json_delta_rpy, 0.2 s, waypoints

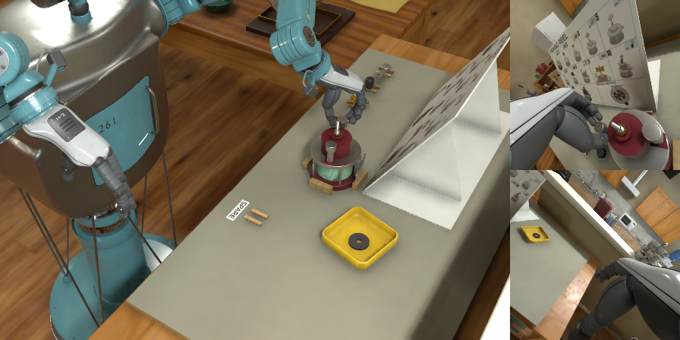R 433 -305 316, 0 0 -100, 100 0 0, 96, tips 15 -12 123, 21 106 124, 4 106 125. L 558 236 132, 0 0 -100, -61 -79 0, 24, tips 15 -27 124, 24 -66 126, 6 -66 126. Base. Camera 993 -702 944, -42 60 -68, 83 55 -3

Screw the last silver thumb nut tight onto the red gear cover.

{"right": {"position": {"x": 0.0, "y": -0.1, "z": -0.1}, "thumb": {"thumb_x": -0.1, "thumb_y": 0.0, "thumb_z": 0.0}}, "left": {"position": {"x": 0.0, "y": -0.2, "z": 0.0}, "grip": 0.15, "thumb": {"thumb_x": 0.0, "thumb_y": -5.0, "thumb_z": 0.0}, "index": {"index_x": 0.0, "index_y": 6.0, "index_z": 0.0}, "middle": {"middle_x": 0.0, "middle_y": 6.0, "middle_z": 0.0}}, "base": {"forward": -0.1, "left": 0.2, "turn_left": 0.0}}
